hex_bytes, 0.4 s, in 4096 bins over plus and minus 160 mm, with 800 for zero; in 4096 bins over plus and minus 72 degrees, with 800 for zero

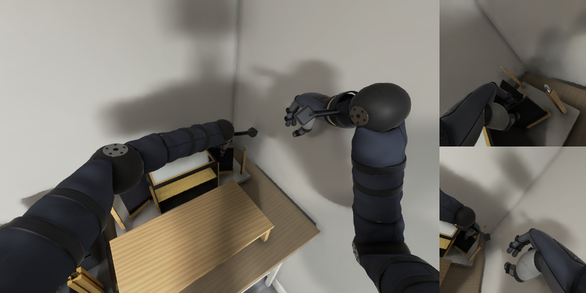R 194 297 426, -6 94 34, -17 -34 92, 18, tips 15 30 124, 24 63 125, 7 63 126, -10 40 66, -21 39 60. L 7 540 597, -2 100 5, 11 6 -99, 0, tips 15 -39 124, 24 -54 126, 6 -54 126, -10 -43 56, -22 -41 51. Base. Head -1 40. Camera 681, 0 65 76, 100 0 0

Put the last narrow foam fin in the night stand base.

800800800800800800CFB800800800800800800800800800800800800800800800800800800800800800DDD7EB8C582381076681480576481B80180E81B7FB7FA80E800800800800800
